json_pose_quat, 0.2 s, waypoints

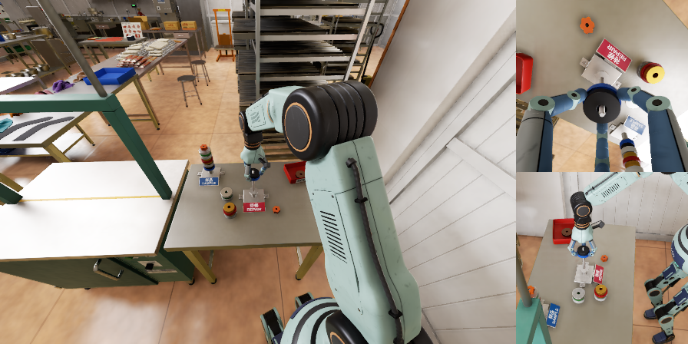R 539 20 175, 0 1 -100, 24 97 1, 51, tips 0 -33 146, 29 16 146, -29 17 146. Base. Camera 48 182 718, 65 -24 -72, -35 -94 0
{"arm": {"position": [0.539, 0.020, 0.175], "rotation": [0.002, -0.120, -0.993, -0.003], "gripper": 0.051, "thumb": [0.000, -0.033, 0.146], "index": [0.029, 0.016, 0.146], "middle": [-0.029, 0.017, 0.146]}, "base": [0.000, 0.000, 0.000]}

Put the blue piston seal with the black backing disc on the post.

{"arm": {"position": [0.538, 0.020, 0.169], "rotation": [0.003, -0.120, -0.993, -0.003], "gripper": 0.036, "thumb": [0.000, -0.012, 0.138], "index": [0.001, 0.000, 0.132], "middle": [-0.001, 0.003, 0.133]}}
